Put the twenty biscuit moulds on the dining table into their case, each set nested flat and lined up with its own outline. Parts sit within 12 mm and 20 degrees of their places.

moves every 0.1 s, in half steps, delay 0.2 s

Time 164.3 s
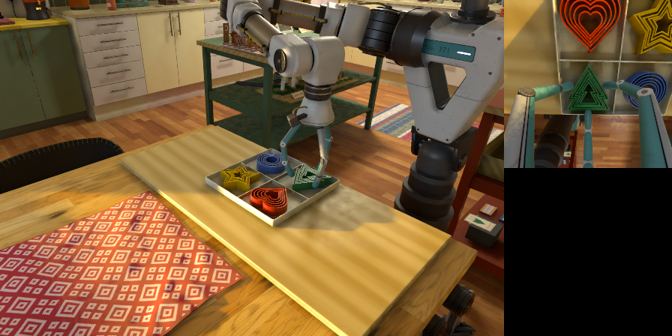C530 R536615442500600501475499597071t500458699i537521700m464521700e493525517

R472392468
R457388453
R446394443
R446406443
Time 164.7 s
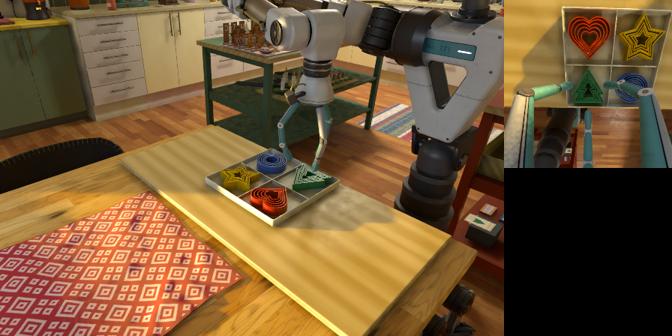C530 R532600438500600500475499597071t500458699i537521700m464521700e495518517

R457430453
R471452467
R486474482e502490495
Re503492501
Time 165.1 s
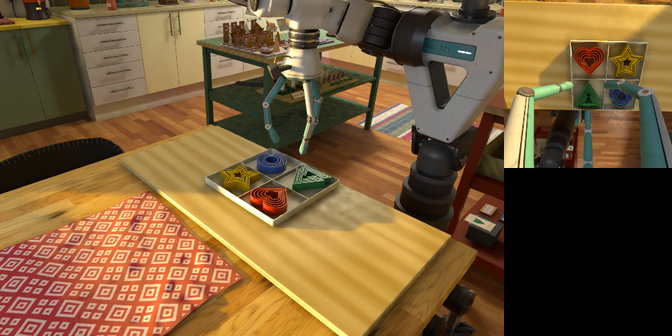C530 R523587429500600501475499597071t500458699i537521700m464521700e495513513

hold
R502498499
hold
hold
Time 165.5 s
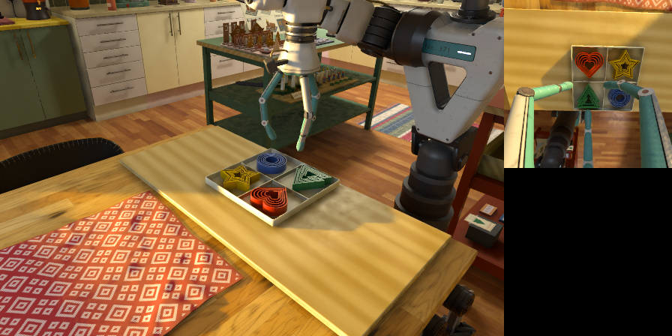C530 R523585428500600501475499597071t500458699i537521700m464521700e496512512

hold
hold
hold
hold
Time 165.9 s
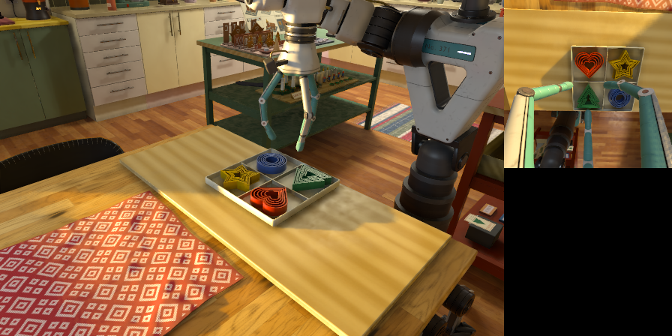C530 R522585428500600501475499597071t500458699i537521700m464521700e496512512

hold
hold
hold
hold
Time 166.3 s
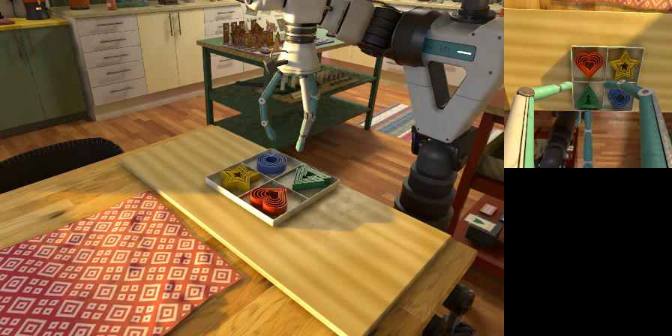C530 R522586428500600501475499597071t500458699i537521700m464521700e496512512

done
